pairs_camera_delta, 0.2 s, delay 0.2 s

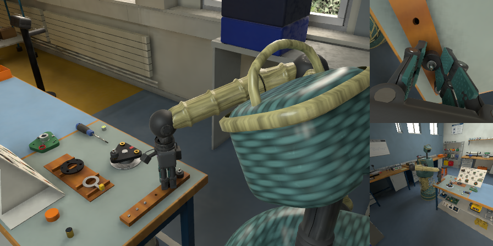R -58 197 1144, 3 85 53, -21 -51 83, 27. Base. Camera 805, -3 -85 -53

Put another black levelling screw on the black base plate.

position x=-4 y=-45 z=-24 rotation rx=-0.3 ry=-4.4 rz=-3.1 grip=-27
